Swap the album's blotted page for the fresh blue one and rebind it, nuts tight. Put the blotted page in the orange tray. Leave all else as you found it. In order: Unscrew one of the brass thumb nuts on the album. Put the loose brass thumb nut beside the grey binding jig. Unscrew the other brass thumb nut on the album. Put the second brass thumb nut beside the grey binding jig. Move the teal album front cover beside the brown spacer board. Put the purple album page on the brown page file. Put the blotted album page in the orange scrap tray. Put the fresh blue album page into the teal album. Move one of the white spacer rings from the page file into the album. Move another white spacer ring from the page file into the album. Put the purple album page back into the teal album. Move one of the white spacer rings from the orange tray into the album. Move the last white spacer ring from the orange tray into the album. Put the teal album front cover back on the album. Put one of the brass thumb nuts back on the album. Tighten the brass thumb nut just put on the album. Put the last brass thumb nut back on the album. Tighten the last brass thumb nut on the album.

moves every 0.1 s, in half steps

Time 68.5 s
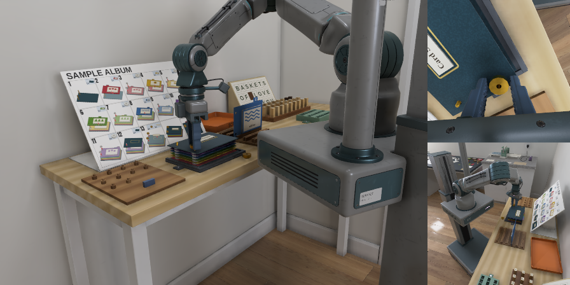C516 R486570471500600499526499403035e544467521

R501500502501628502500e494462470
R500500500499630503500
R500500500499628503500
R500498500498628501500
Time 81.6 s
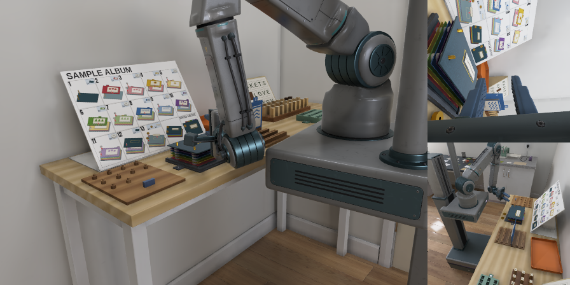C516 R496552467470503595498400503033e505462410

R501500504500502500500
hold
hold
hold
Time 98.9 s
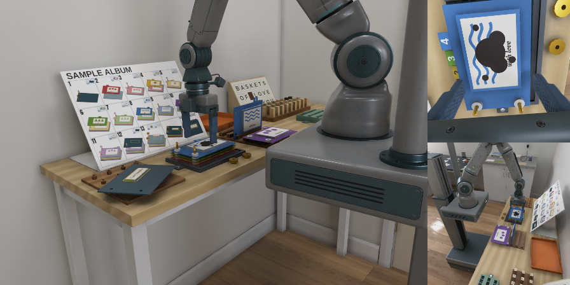C516 R488570488500600500573500432092e525435458

R497538499
R500526500
hold
R502504499
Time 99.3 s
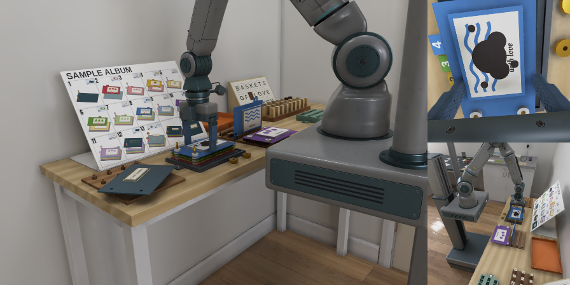C516 R488574488500600500573500432092e522439460

hold
R500500500
hold
R498500504
R495504506502496499460
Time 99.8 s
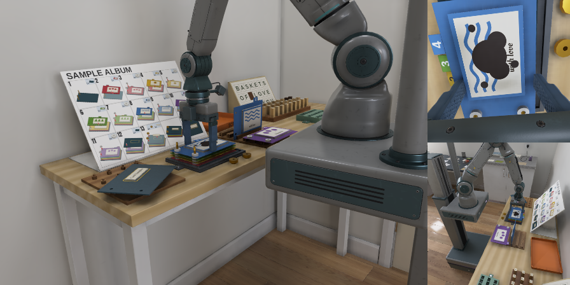C516 R488574488500600500573500432092e522439460

R495504506502496499460
R497504502500498500460
R498504501500500500490
R498502501500500500490
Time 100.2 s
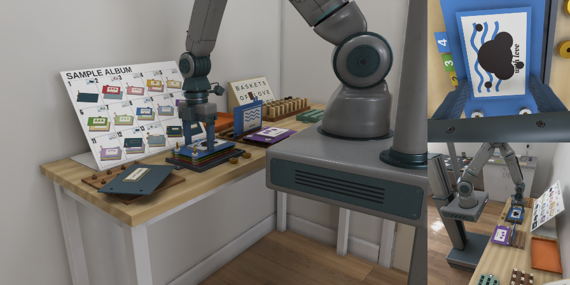C516 R488575488500600500574500433079e521439461

R498496501500500500490
R498486501
R500472500
R502458499
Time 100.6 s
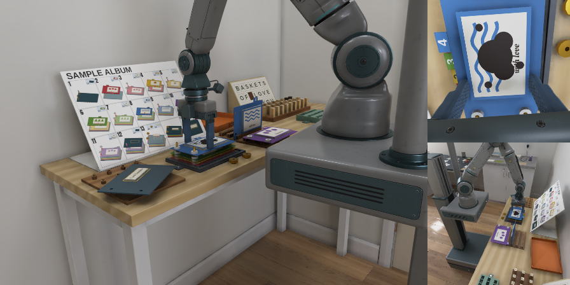C516 R487572489500600500574500433079e523438460

R502448503
R505442511500498500500
R514438527500494500500
R524432544500492500500
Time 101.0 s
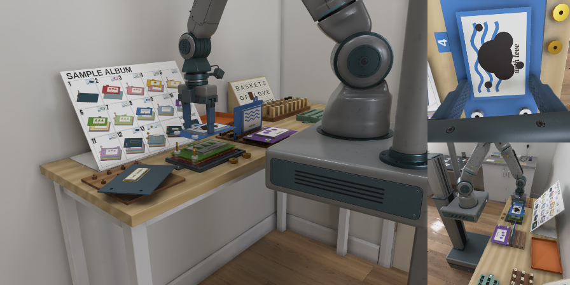C516 R488561491500600500575500434079e530432457

R530432557502492499500
R532436560502492499500
R529450553500492500500
R521464541500492500500
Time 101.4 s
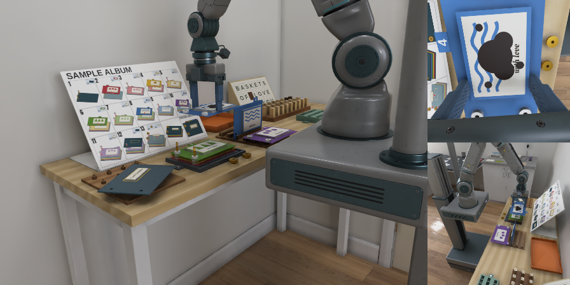C516 R494548502500600500579500439079e540427459

R516480530
R513492525
R518498536
R528498554
